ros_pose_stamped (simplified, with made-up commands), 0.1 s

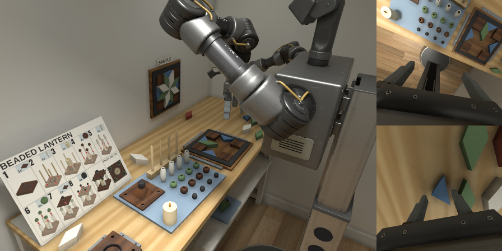R 458 -595 42, 0 0 -100, -99 -17 0, 55. L 299 59 353, 0 0 -100, 18 -98 0, 110. Base. Camera -61 939 779, 47 -75 -47, -84 -54 3
right_pose: {position: {x: 0.4581, y: -0.5953, z: 0.0424}, orientation: {x: -0.765, y: 0.645, z: 0.000, w: 0.000}}
right_gripper: {position: 0.0552}
left_pose: {position: {x: 0.2987, y: 0.0590, z: 0.3527}, orientation: {x: -0.996, y: -0.090, z: -0.001, w: 0.001}}
left_gripper: {position: 0.1100}
base: {forward: 0.0000, left: 0.0000, turn_left: 0.000}

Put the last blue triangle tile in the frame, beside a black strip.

right_pose: {position: {x: 0.4582, y: -0.5955, z: 0.0296}, orientation: {x: -0.765, y: 0.645, z: -0.001, w: 0.001}}
